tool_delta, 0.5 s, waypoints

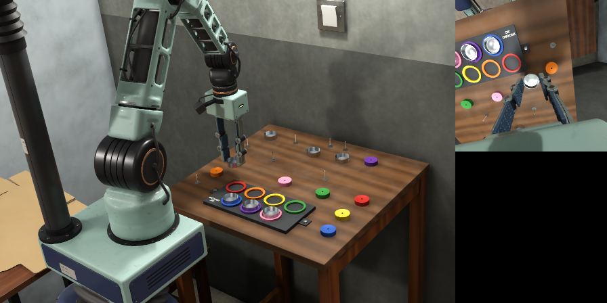R -76 807 1535, 0 100 0, -76 -1 65, 39. Base. Camera 882, -5 46 89, 99 11 0

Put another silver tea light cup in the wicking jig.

R549457513500501500499
